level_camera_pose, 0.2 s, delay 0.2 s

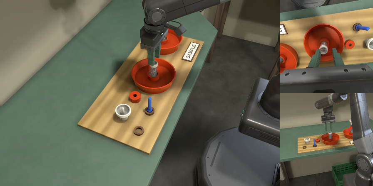R 38 588 682, 0 100 0, -46 0 -89, 33. Camera 721, -1 75 66, 100 2 0
R510647420500600500454500411033

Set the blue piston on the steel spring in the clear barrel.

R507647397500600500454500411036
